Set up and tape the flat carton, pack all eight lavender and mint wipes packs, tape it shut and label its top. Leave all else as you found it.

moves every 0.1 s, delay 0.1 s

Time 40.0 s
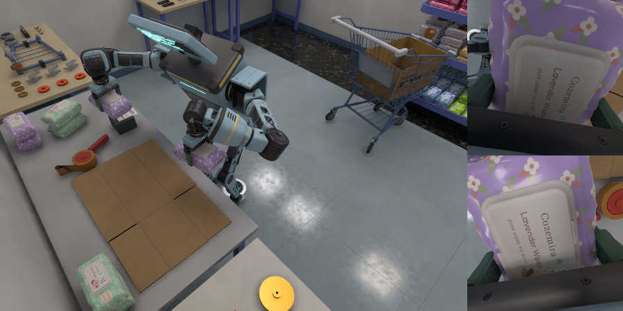C547 R351709527500600500438500421096e331685595 L463710440499600498438498422098e532689436

B505483468
B505478461
B506475454
B507472447
B508468441
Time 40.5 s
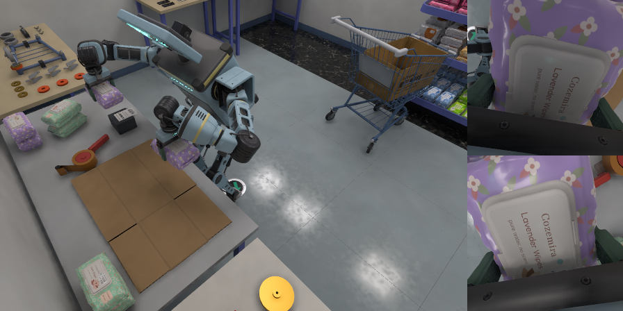C547 R332709556500600500425500434096e325685623 L427710450499600498425498434098e499689434

B508466437
B508464434
B509463432
B509463430
B509463430
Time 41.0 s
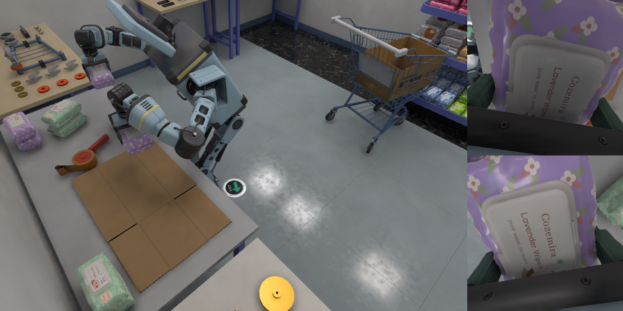C547 R316709598500600500412500453096e326685669 L384710473498600499412498453098e446689442

B508464432
B508465435
B508467440
B508470445
B507474450
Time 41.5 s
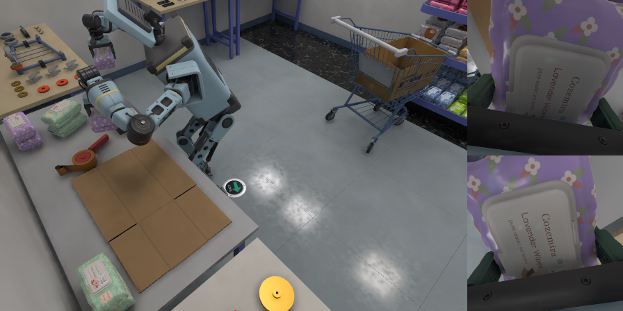C547 R311710649500600500403500478096e337685711 L343710511498600499403498478098e399689462

B506478456
B505481465
B504485473
B503490482
B501496491
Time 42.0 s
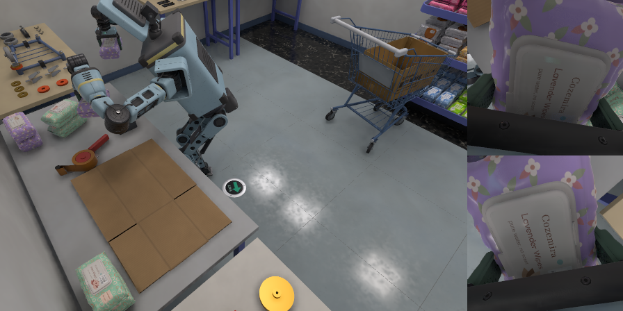C547 R312710669500600500401500488096e346685731 L330709528498600499401498488098e377689476

hold
hold
hold
hold
hold
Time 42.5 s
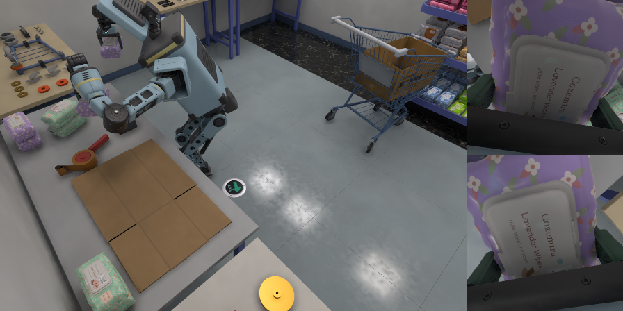C547 R313709669500600500401500488096e347685731 L330710528498600499401498489098e377689476

hold
hold
hold
R481513483500514500500e489492488 L491509528500511500500e485490510
R462527466500529500500e477489473 L482520556500522499500e468479523
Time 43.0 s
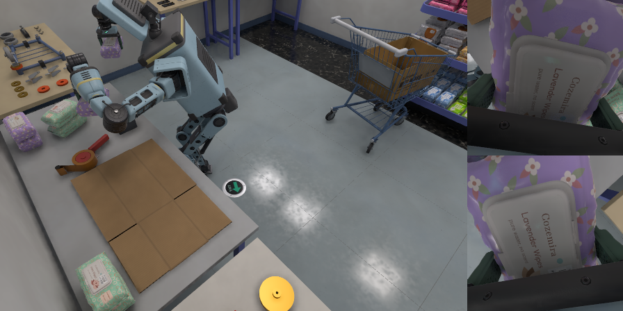C547 R310711666500600500400500497096e345684729 L329711533498600500400498495098e374687478

R454533460500534500500e471497464 L476526566500525499500e460476534
R454533460500535501500e471506460 L476525565500525500500e459489539
R455532460500535501500e472510456 L479524565500526501500e458505545
R457533460500534501500e475512454 L480525566501526500500e460512550
R461536465499529501500e481514457 L478525566501526500500e463510554
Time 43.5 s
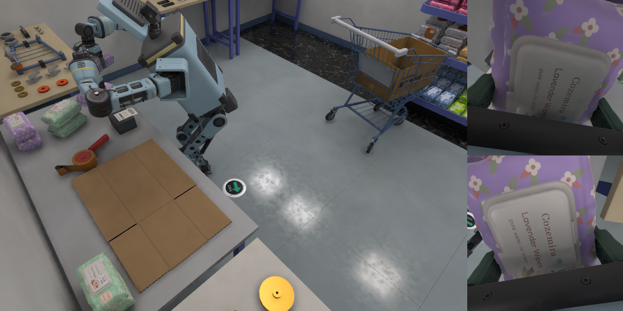C547 R283732643501600501421500562096e330686707 L316727572500600500411500546098e351684501

R468540472499523501500e486517464 L478525565501526500500e469510557
R481544483500515501500e493520476 L480527562501524500500e474513556
R491548491500507501500e498527488 L483530554501520500500e482515551
R496551496e501530493 L488538538500514501500e489519536
R498550498e502526495 L493546522500507501500
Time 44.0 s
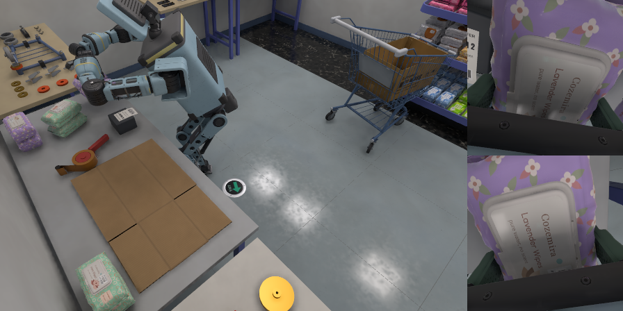C547 R275755637500600500434500575096e326699695 L307743598500600499432501573098e340692528

R499542498e502520495 L496552510501503501500e500534511
R500533498e502516495 L498552505e502534506
R500525499e501512496 L500547503e503527505
R500519500500500500514 L500538503e503520505
R500510501 L500528502500500500500e503515504
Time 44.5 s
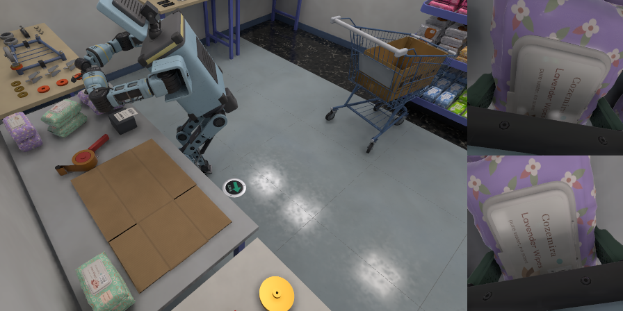C547 R275774636500600500434500575107e327707692 L306769601500600500434500575098e341707533

R501502500 L500521500500500500512e502510503
L500511500
hold
hold
hold
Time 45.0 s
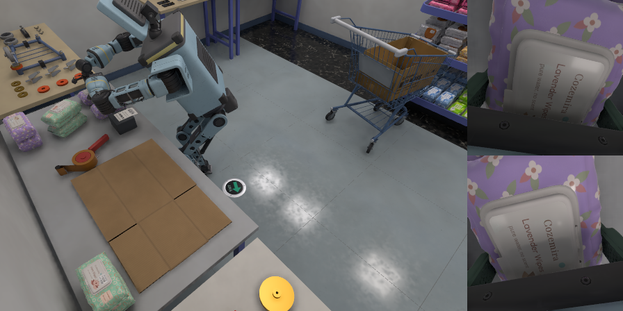C547 R275774636500600500434500575110e327708692 L306775601500600500434500575110e341710534

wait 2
R500487500 L500486500
R500473500 L500471500
R500464499 L500460500
R500460500 L501454500
R500447500e497474504 L500442499e496468497
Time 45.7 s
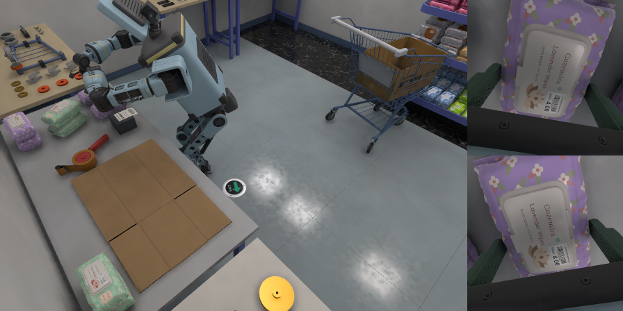C547 R275757636500600500434500575110e326702694 L306756601500600500434500575110e340702532

R500437501e497468504 L500432499500499500500e497462499
R502435503498502500500e499469505 L500434496500495500500e498466498
R504444509496505499500e503475512 L501447492501490499500e500473495
R509466525492511497500 L500470484502480499500
R514488541486518495500 L498489476502470499500
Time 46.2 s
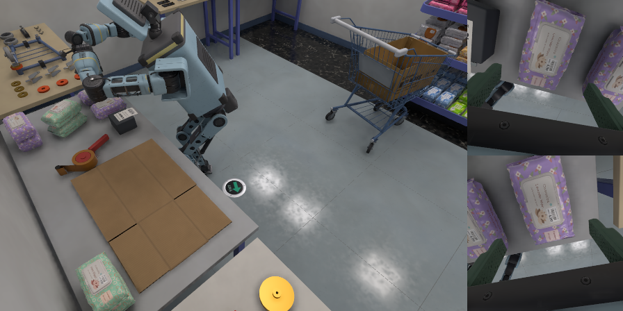C547 R277730641501600493441506580110e328688701 L306729597500600502422498563110e340687528

R518504553482523493500 L498501472503465498500
R520511560480525492500 L499504471503463498500
R521514561479526490500e548516562 L500505470503462498500
R519513557480524489500e548510551 L499505470503462498500
R512507535488515493500 L499506470503462497500e513503473
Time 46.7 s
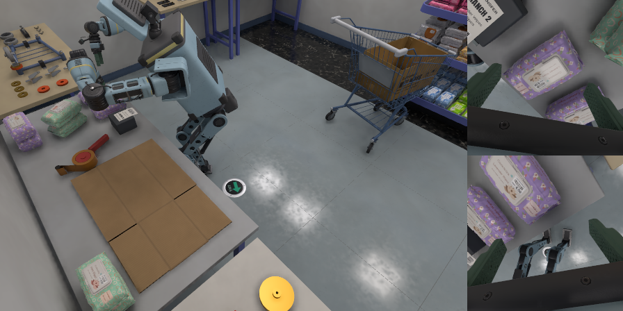C547 R288735672505590456485544589110e351697735 L305731581499600508400499498110e345690512

R504503512 L499506469503462496500e513503475
R500500499500500499500 L498505469503463496500e515504474
L499505469504463496500e515505476
L499504471504463495500e516504477
L499505471503463495500
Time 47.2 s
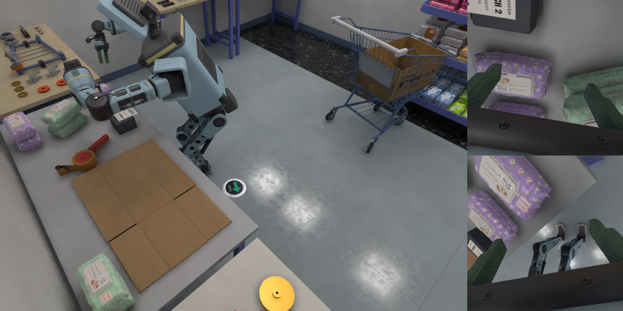C547 R289736675505588453490547588110e353697737 L305734565499599514426509433110e353692498

L499505470503462494500
L499505470504463494500
L499505470504463494500
L499505470503463493500
L499505470503463492500e517500484
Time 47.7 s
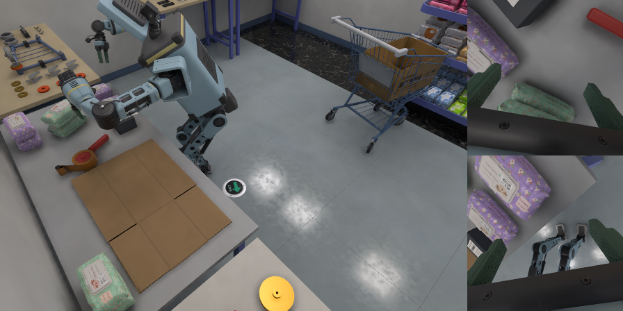C547 R289736675505588453490547588110e353697737 L304736548498598520489519402110e362695488

L499505470504463492500e516498485
L499504470504464492500
L499505470504464492500
L499504471504464491500
L499505470503463490500
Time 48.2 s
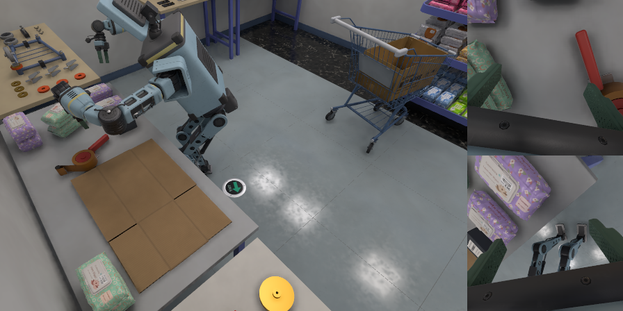C547 R289736675505588453490547588110e353697737 L303739532498597526558522421110e371696480

L499505470503464490500
L499505470504464490500
L499504470504464490500e513499492
L499504470504464489500e512498493
L499505470505464489500e509498494
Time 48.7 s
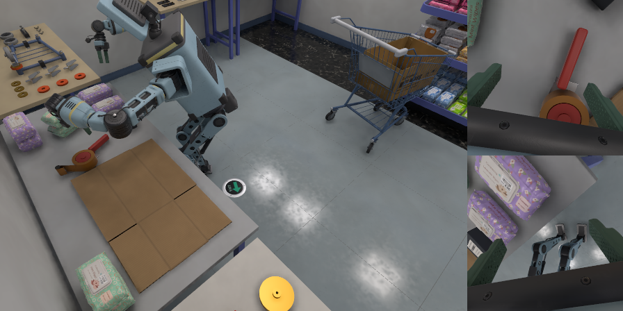C547 R289736675505588453490547588110e353697737 L303742513497595532599508486110e378696476

L499506473504467489500
L499502483502480493500
L499500494501493498500
hold
hold
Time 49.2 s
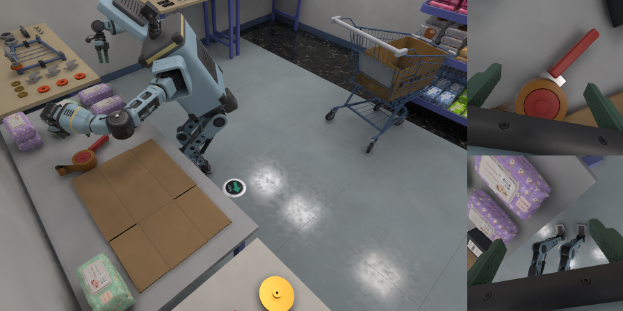C547 R289736675505588453490547588110e353697737 L302743507496594534599500511110e380696475

hold
R499495500e500503498 L500494500e500502501
R499486500500500501500e500502496 L500485500499500501500e500502503
R500478500e500498494 L500478500e500498505
R500473500e500493493 L500473500500500501500e499493507
R500471500500500500500e500489493 L499471500e498489507
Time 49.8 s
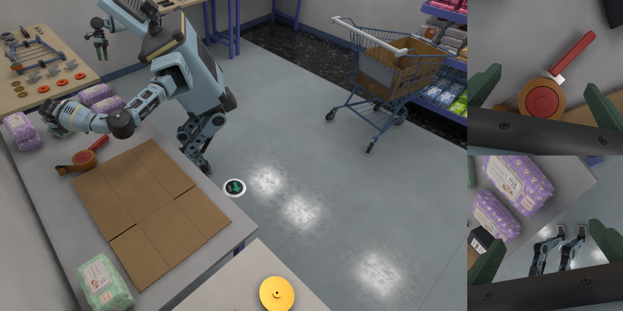C547 R289728675504588453490547588110e353696734 L302735507495594534599501511110e380695477

R500476500e500487494 L500475500e498487507
R500481500e501488494 L500481501e499488507
R500482500e502488494 L500482500e500488507
R500483500e502488493 L500483500e500488508
R501485499e503489491 L500485500e499489510
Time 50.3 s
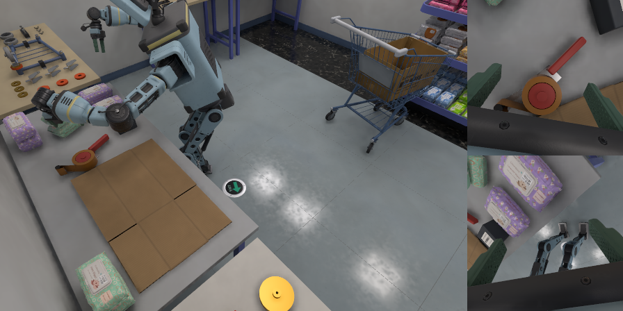C547 R289715675504588453490547588110e353689731 L302722507495594534599501511110e380688480

R501490500e504490490 L500490500e500491513
R501500500500500499500e503497490 L501500500500500499500e499498512
R500505500500500498500e500503494 L501506500500500498500e498504507
R500505500e498505498
hold
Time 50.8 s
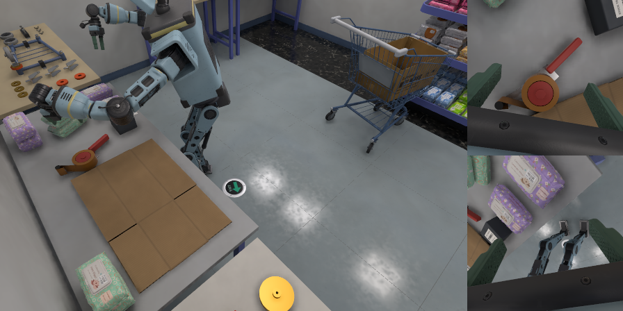C547 R289714675506588453491547588110e354688727 L303721507497594534599499511110e379687485

hold
hold
B500501501
B499503503
L500499500 B498506505
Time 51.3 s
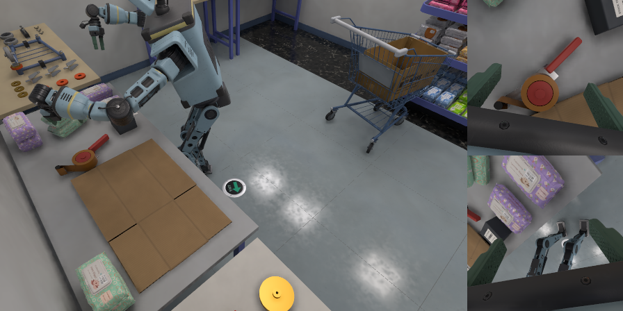C547 R289713675506588453490547588110e354688726 L303720507496594534599500512110e380687484

B497510507
B497513510
B496515512
B495518514
B494521516
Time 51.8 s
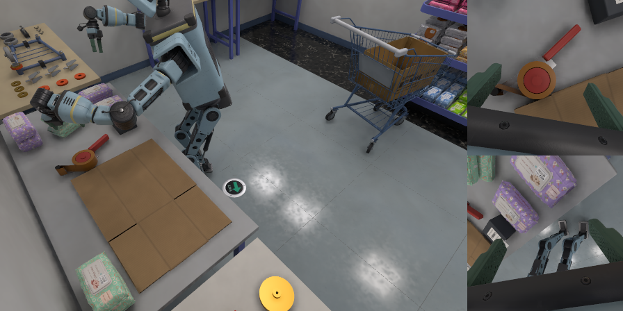C547 R289713663507588453487547587110e353688716 L309720496495594534599500515110e388687475

B493523519
B492525520
B492528522
B491530524
B491531525
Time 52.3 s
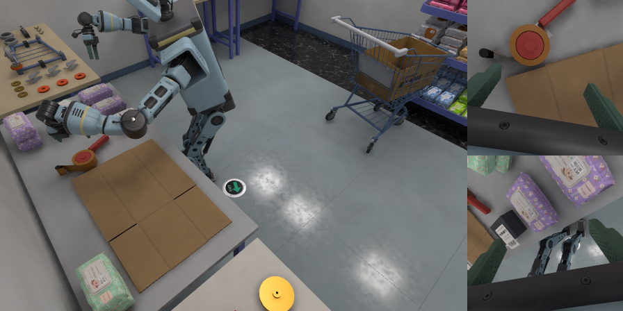C547 R292713636511588454480547586110e351688696 L327720471492594533597500524110e405687458

B490533526
B490535528
B489536529
B489537530
B488537530
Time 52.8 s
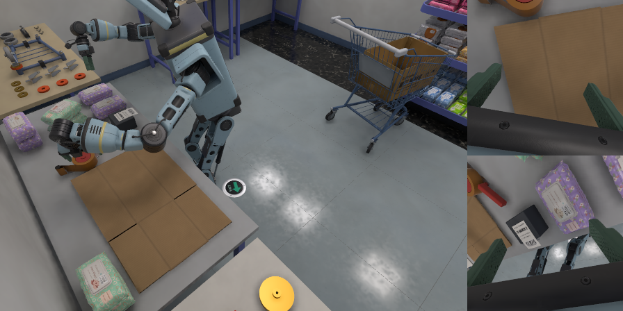C547 R299713602516588456471547583110e351688668 L351720442489594532594500534110e431687438

B488538530
B488538531
B488539531
B489539531
B489538531
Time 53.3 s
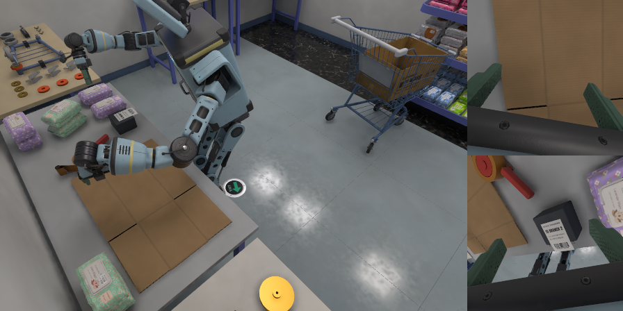C547 R309713571521588458462547580110e354688638 L378720417485594531590500544110e461687420

B489537530
B489536529
B489536528
B489535528
B490533527
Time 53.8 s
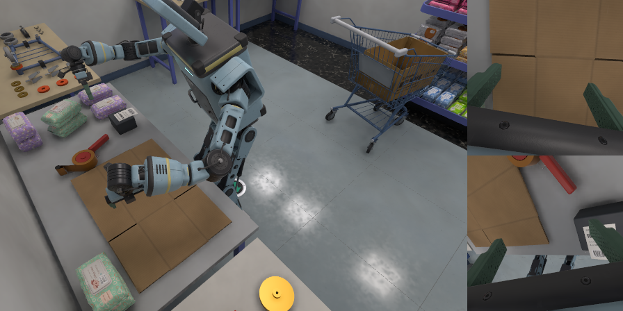C547 R324713538525588460453547575110e360688611 L409720393482594529584500554110e491687405

B491532526
B491530524
B492527522
B492525520
B493523518
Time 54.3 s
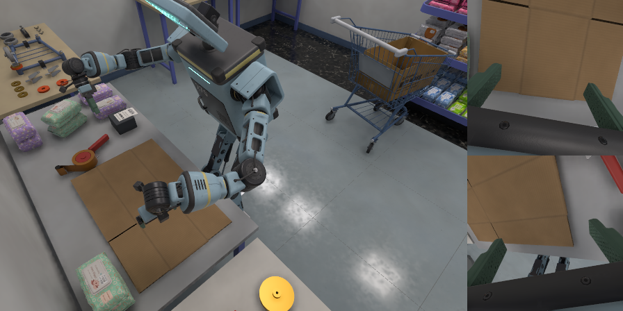C547 R338712512529588463446547570110e368688589 L437720376479594527579500561110e516687396

B494521516
B495518515
B496515512
B497512510
B497509508
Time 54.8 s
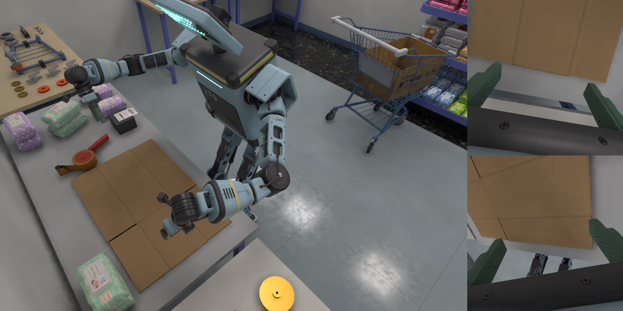C547 R348712498531588465442547567110e373688577 L455720367478594526575500566110e531687392

B498507505
B499504502
hold
hold
hold
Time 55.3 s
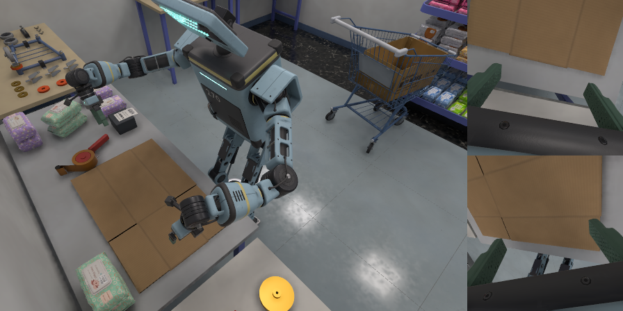C547 R351713494531588465442547566110e374688575 L459720365477594526575500567110e534687391

hold
hold
R499521501 L499521500495500496500
R498543503 L498541500490500491500
R497553505500501500500 L497550501489501489500
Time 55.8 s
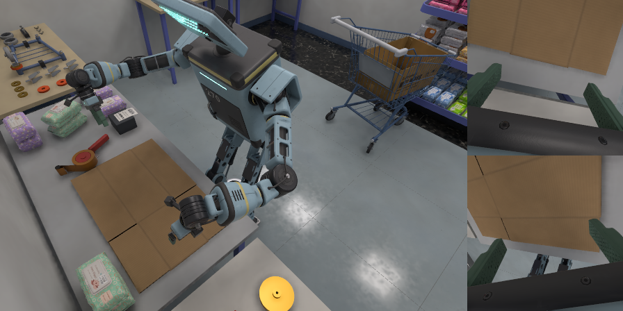C547 R351719495531588465442547566110e376691576 L459726365482596521575500567110e533690392

R497550504 L497546499488501490500
R499550504 L499547499488501491500
R500549503 L499547499489500491500
R500545501 L499545500493500493500
R501542498 L499544499495500496500e492512506
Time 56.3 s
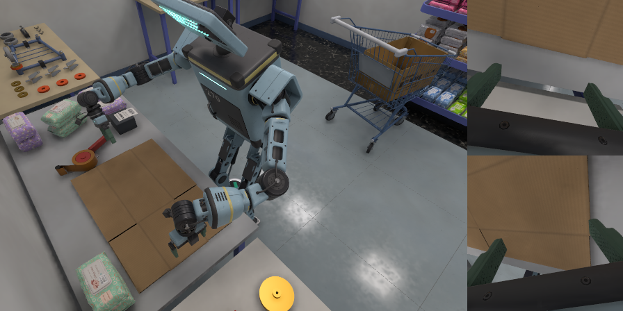C547 R350749497531588465442547566110e380701577 L458754365501600500575500566110e528698396

R503539496 L501542498
R505536496 L502540499
R504531496 L501536499
R502528497e504506494 L500530499
R501522499 L500523500
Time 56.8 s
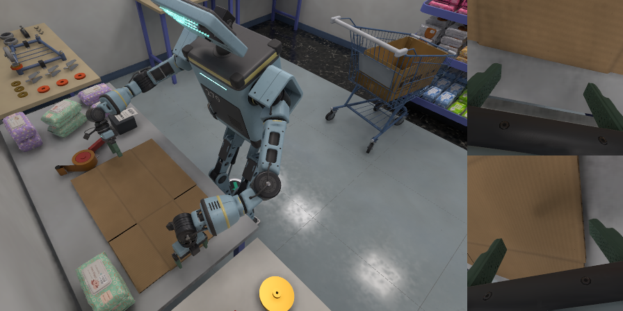C547 R352768495531588464442547566110e383707573 L458775364502600497575500566110e524705400

R500515500 L500516500
R501510500 L501510500
hold
L500510500
hold
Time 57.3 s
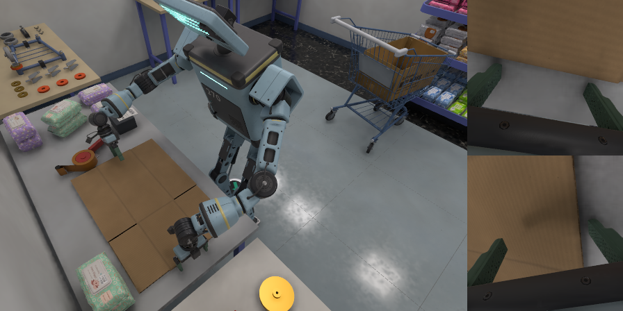C547 R352769495530589465442546567108e383708572 L458777364502600498575500566109e523705401

R501509499499500499500
R503505497 L499506502
R506502495 L498503503
R509500492 L497501504
R511497490
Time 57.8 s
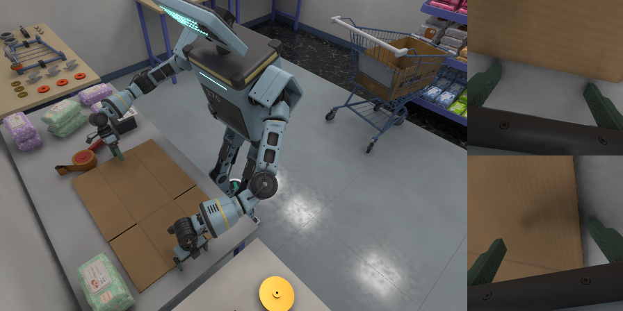C547 R353770494529590466441544568110e383708573 L458777365503600497576500566109e523706400

R508485491 L497501504
R503470496 L497501504
R502456497 L495500506
R504450495 L494500508
R507447492 L491500510
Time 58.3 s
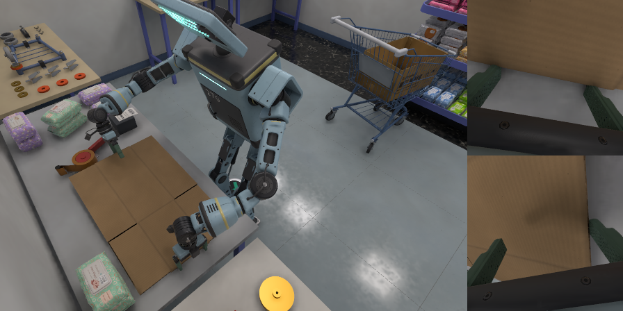C547 R355753492529589465442545567110e381703575 L457777366503600496575500566110e523706401

R511447488 L488500513
R515449483500499499500 L484500518502500502500
R520454479500499499500 L479500524504500504500
R523463476 L475499528508500508500
R524472474e497495486 L472499530513500512500
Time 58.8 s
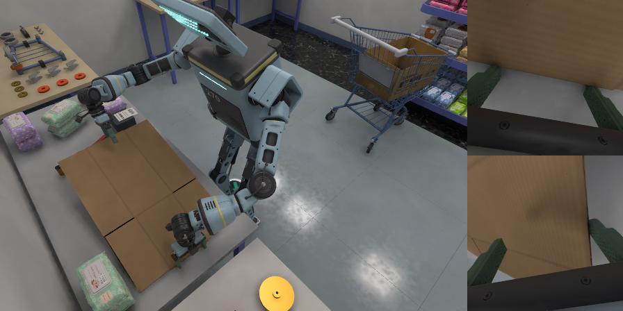C547 R357728488525592470440539570110e376694571 L456777368504600496575500566110e522707402

R521478477494499495500e498497489 L475499525515500514500
R514477484494500495500 L484498517515500514500
R513478486493500493500 L486498517515500514500
R511478488490500492500 L486498516515500514500
R508481490488500490500 L486498515514500513500
